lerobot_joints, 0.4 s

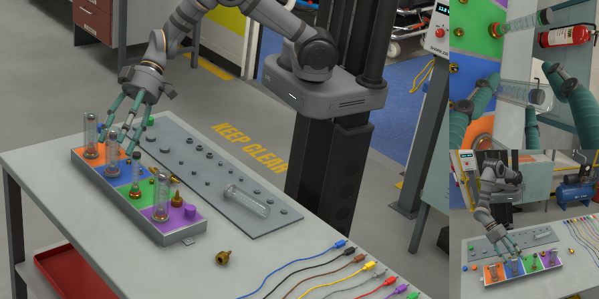R joints -63 90 50 95 68 55 -89, 671 101 133, 61 50 -61, 9 72 69, 70. Torso joints 773. Base. Camera 1232 1496 990, -46 -74 -50, -87 48 9
{"j1.pos": -62.6, "j2.pos": 90.2, "j3.pos": 50.5, "j4.pos": 95.0, "j5.pos": 67.9, "j6.pos": 55.2, "j7.pos": -89.0, "grip.pos": 55, "t1.pos": 772.8, "forward.pos": 0.0, "left.pos": 0.0, "turn_left.pos": 0.0}

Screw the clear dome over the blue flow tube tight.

{"j1.pos": -44.9, "j2.pos": 60.1, "j3.pos": 39.5, "j4.pos": 93.5, "j5.pos": 31.5, "j6.pos": 42.8, "j7.pos": -38.0, "grip.pos": 55, "t1.pos": 772.7, "forward.pos": -0.1, "left.pos": 0.0, "turn_left.pos": 0.0}
